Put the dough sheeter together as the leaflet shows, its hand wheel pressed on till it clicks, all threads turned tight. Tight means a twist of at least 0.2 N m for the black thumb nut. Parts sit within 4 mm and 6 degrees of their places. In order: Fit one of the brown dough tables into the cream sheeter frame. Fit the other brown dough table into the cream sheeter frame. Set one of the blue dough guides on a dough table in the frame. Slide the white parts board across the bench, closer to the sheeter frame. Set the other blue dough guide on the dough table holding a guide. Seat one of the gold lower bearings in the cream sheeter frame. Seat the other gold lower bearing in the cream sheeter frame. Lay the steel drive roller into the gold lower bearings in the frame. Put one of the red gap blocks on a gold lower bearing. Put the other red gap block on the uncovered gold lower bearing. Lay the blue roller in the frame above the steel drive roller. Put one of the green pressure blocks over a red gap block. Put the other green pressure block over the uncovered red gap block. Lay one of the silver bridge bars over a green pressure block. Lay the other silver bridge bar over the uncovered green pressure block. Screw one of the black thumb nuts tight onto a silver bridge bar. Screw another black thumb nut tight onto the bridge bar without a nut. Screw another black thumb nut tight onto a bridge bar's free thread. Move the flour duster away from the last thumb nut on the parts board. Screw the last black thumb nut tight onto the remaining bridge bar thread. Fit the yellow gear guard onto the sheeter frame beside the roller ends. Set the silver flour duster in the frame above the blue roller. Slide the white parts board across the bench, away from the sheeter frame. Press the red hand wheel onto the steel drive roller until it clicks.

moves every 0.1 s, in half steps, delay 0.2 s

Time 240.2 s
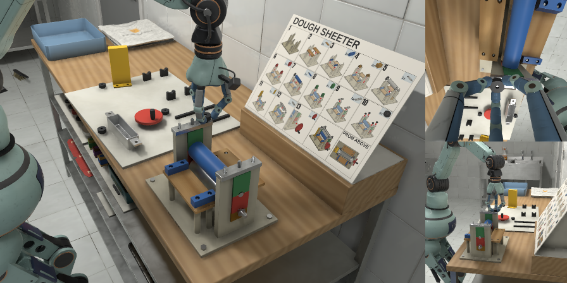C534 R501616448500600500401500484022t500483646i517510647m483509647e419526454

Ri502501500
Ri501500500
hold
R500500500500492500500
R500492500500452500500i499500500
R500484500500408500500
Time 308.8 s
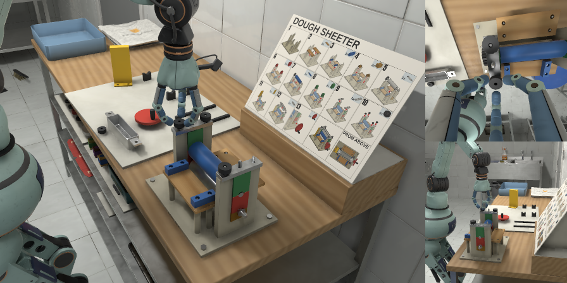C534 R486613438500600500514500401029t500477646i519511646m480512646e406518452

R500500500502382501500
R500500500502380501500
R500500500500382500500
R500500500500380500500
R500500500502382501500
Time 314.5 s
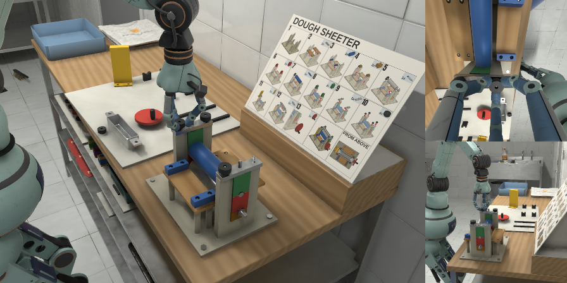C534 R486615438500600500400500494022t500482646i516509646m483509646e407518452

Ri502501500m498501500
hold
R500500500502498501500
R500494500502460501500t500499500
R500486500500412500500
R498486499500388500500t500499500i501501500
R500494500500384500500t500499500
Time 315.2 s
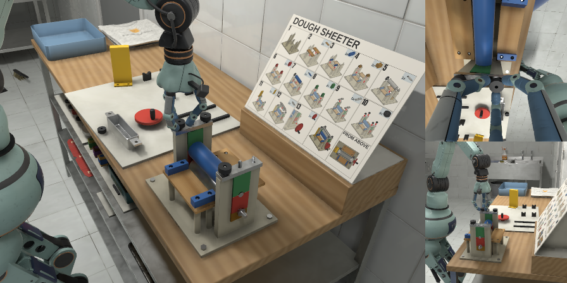C534 R486614438500600500407500462026t500479646i518510646m480510646e407518452

R500498500502382501500m500501500
R500500500502382501500t500499501i501501501
R500500500503382499500t500499501
R500500500501382498500
R500500500500382500500
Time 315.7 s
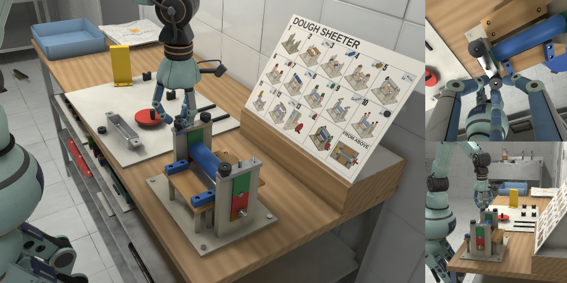C534 R486613438500600500481500402029t500478646i519511646m481511646e407518452

R500500500502380501500
R500500500502380501500
R500500500500382500500
R500500500500382500500
R500500500502382501500
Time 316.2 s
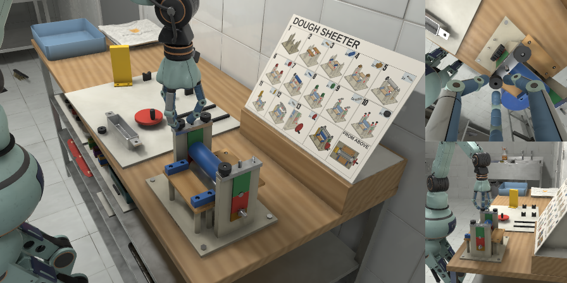C534 R486613438500600500580500440029t500477647i520512647m481511646e406518452

R500500500502382501500
R500500500502382501500
R500500500502382501500
R502500501501380498500
R502500501501382498500
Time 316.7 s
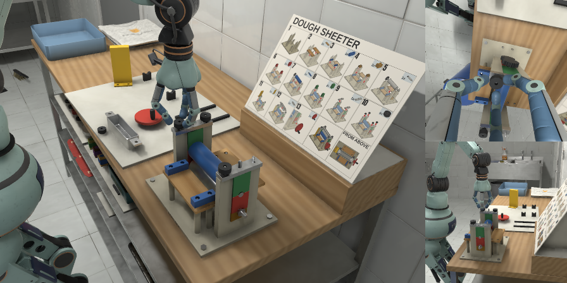C534 R486613438500600500589500545029t500477647i520512647m481511646e407518452

R500500500500382500500
R498500499502380501500
R500500500502382501500
R500500500500382500500
R500500500500382500500
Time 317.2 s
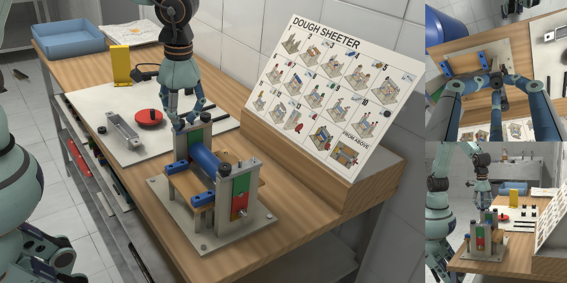C534 R486613438500600501499499600029t500477647i520512647m481511646e407518452

R500506500501380498500
R500514500503386499500t500504500i496498500m503498500
R500514500500422500500t500505500i495497500m504498500
R500506500500468500500t500506500m504498500
Rt500506500i499499500m499500500
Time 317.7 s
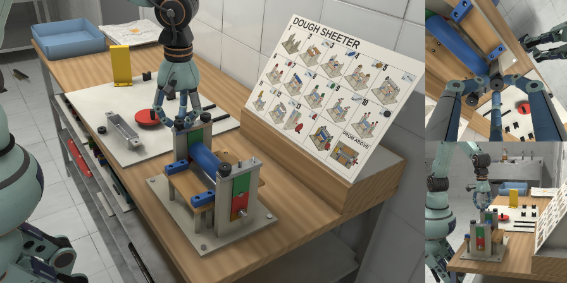C534 R486615438500600500410500544025t500480647i517510647m482510647e407518452

Rt500503499i496497498m503498499
Rt500508495i488492493m512494494
Rt500514492i481488488m519490489
Rt500516491i478487487m521489488
R500500500500504500500
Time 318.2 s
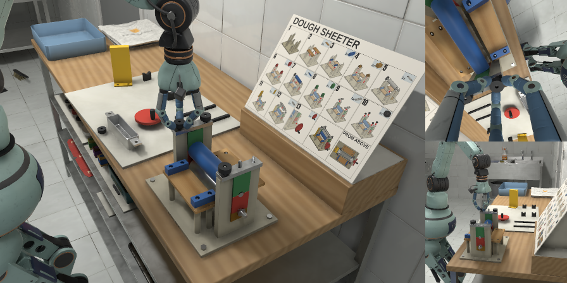C534 R486616438500600500409500541020t500483646i516509646m484509646e407518452

R500500500500540500500
R500500500498586499500i479488488
R498500499497612501500
R500500500499620502500
R500500500500620500500
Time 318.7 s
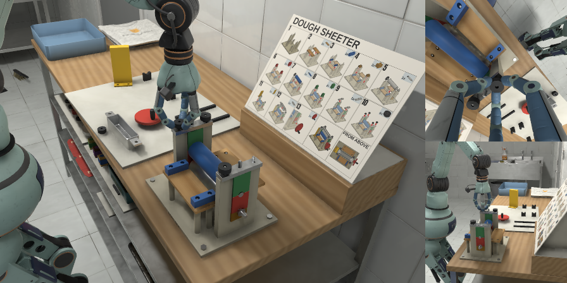C534 R486616438500600500442500582020t500483646i516509646m484509646e407518452

R500500500498618499500
R500500500498620499500m518490490
R500500500500620500500
R500500500500620500500
R499500502499620502500
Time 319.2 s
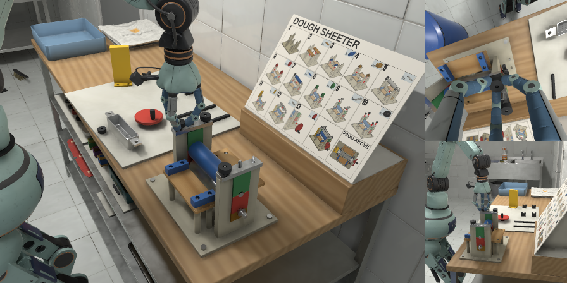C534 R486616438500600500548500587020t500483646i517509647m485509646e407518452

R501500503497620501500
R502500501498618499500i477490487
R502500501498620499500
R502500501500620500500
R502500501500618500500
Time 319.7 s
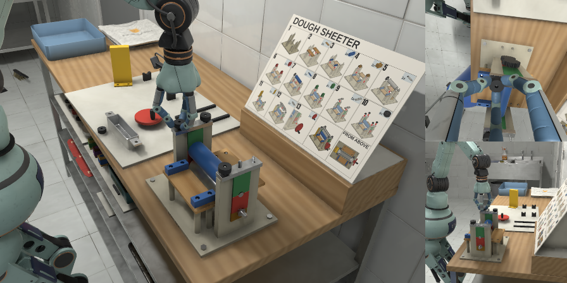C534 R485616438500600500600500495020t500483646i517509647m485509646e407518452

R502500501498618499500
R503500499497620501500
R503500499497620501500
R503500499498618499500
R503500499498620499500
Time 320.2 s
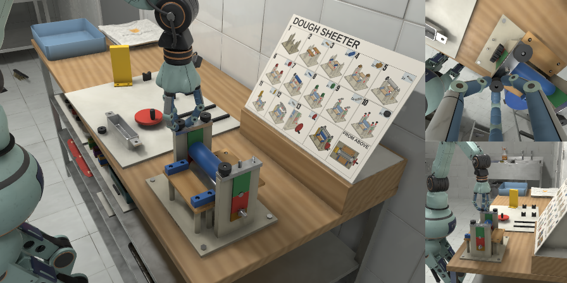C534 R485616438500600500540500408020t500483646i516509646m484508646e407518452

R503500499500620500500
R503500499500620500500
R501500496498620499500
R501500498498618499500
R501500498498618499500
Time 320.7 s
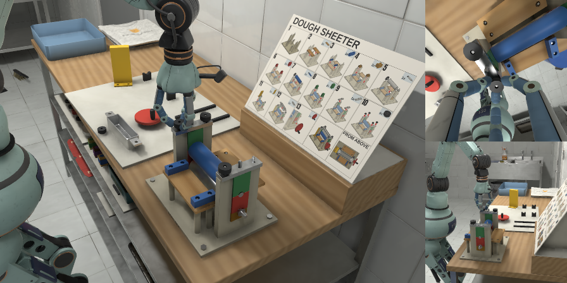C534 R486616438500600500426500432020t500483646i516509646m484508646e407518452

R501500498500614500500
R501500498500578500500
R501500498499532502500
hold
hold
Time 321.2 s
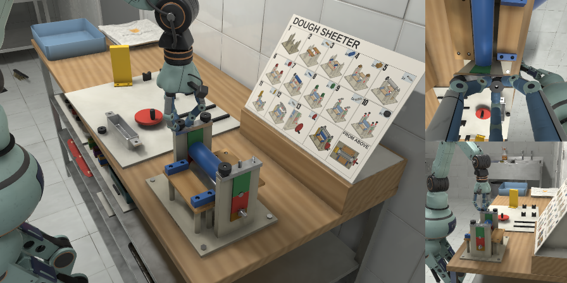C534 R486616438500600500400500495020t500483646i516509646m484508646e408518452

Rt500513494i482490490m517493491
Rt500506498i492496497m508497497
Rt500499500i501500500m499500500
Rt500497500i502501500m498501500
Rt500497500i503502500m498501500
hold
Ri501501500m499501500
hold
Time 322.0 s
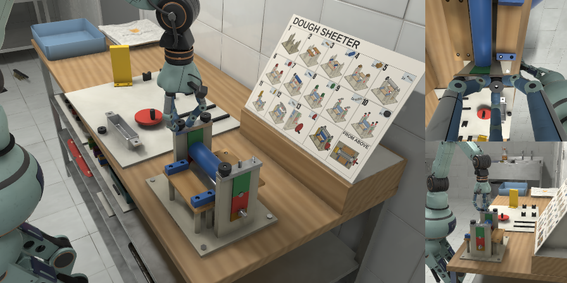C534 R486616438500600500400500494026t500480646i518511647m481510646e408518452

R500500500500496500500
R500492500501460498500t500499500i501500500
R500484500501414498500
R498486499500388500500t500499500
R500494500502382501500t500499500m500501500
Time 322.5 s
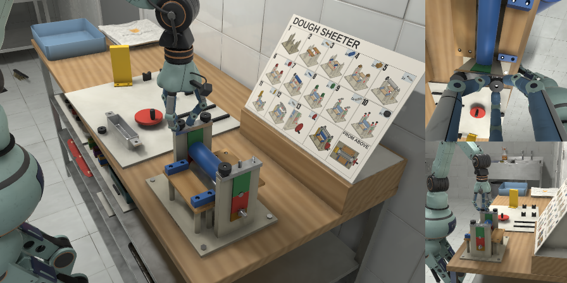C534 R486614438500600500407500463028t500479646i519512647m480511647e407518452

R500500500502380501500t500499500
R500500500500382500500t500499500
R500500500501382498500
R500500500503382499500
R500500500502382501500
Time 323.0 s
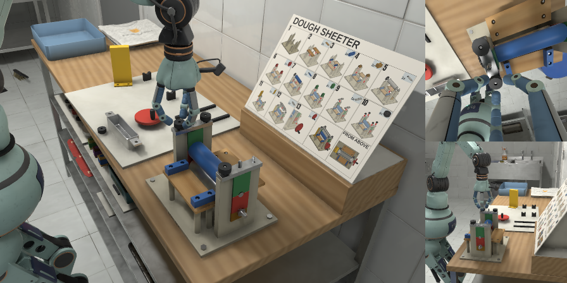C534 R486614438500600500492500400030t500477646i520512647m480511647e406518452

R500500500500380500500
R500500500500380500500
R500500500502380501500
R500500500502382501500
R500500500500382500500
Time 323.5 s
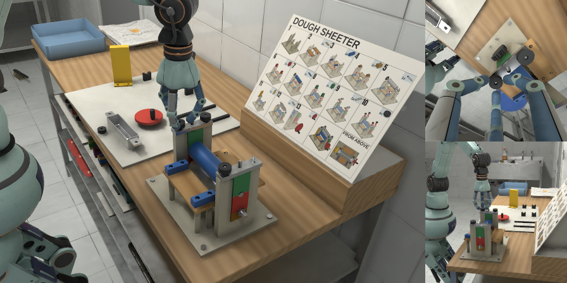C534 R486613438500600500586500449030t500477646i520512647m480511647e407518452

R500500500500382500500
R500500500502382501500
R500500500502382501500
R500500500500382500500
R500500500500382500500
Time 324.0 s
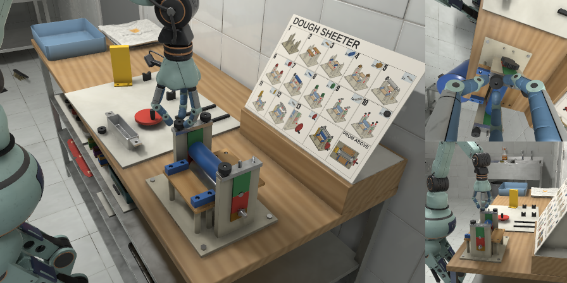C534 R486614438500600500578500563030t500477646i520512647m480511647e407518452

R500500500502380501500
R500500500502380501500
R502500501501382498500
R500500500501384498500
R500500500502382501500
